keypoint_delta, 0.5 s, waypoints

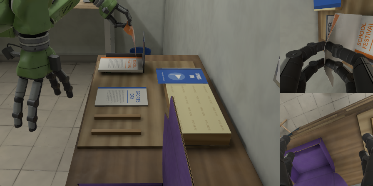R -215 378 579, 0 100 0, 34 0 94, 126, tips 18 -74 147, 18 74 147, -18 74 147, -18 -74 147. L -48 405 1322, 77 64 2, -64 77 -1, 0, tips 19 5 145, 18 -6 146, -18 -6 146, -18 5 145. Base. Camera 644, 1 50 86, 100 -2 0

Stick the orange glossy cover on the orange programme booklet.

R500500500500500500500500500 L500499499497504499503497499t500487493i500523486m500523486r500483492 B500500500
